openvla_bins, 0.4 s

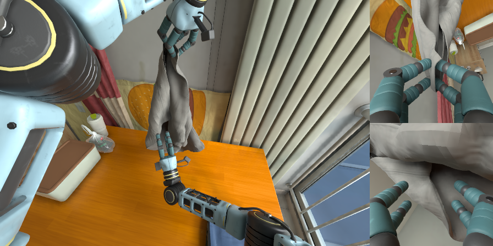R -94 62 579, -26 -94 22, -18 27 95, 70, tips 19 -43 131, 19 43 131, -19 43 131, -19 -43 131. L -34 -220 404, -38 32 87, -77 42 -49, 0, tips 18 10 129, 19 -6 128, -19 -8 129, -19 8 129. Base. Head 8 40. Camera 748, 0 -76 -64

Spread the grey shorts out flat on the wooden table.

124 113 139 128 128 128 161 128 128 128 128 128 128 128 128 128 128 128 128 128 128 128 128 128 128 0 128 128 128 128 128 128 128 128 128 128 128 128 128 128 128 128 128
